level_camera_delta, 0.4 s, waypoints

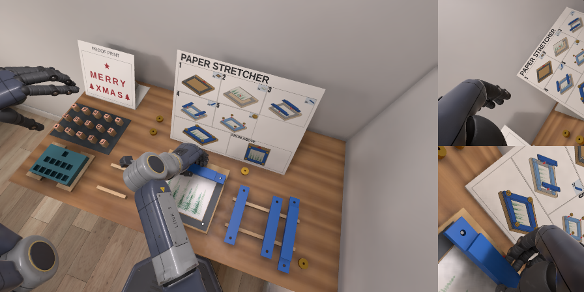R -60 619 251, 27 96 -8, 29 0 96, 26, tips 16 25 124, 21 67 126, 4 66 125, -12 61 122, -28 62 109. L -335 366 279, 24 87 44, -69 47 -54, 96, tips 15 12 123, 21 -106 124, 4 -106 125, -13 -107 122, -28 -104 102. Base. Camera 1470, 3 88 47, 100 -4 0

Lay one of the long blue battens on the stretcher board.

R500504500500500499485t499508498i499494499m500498499r500499500l500500500 L500500500 B500500500
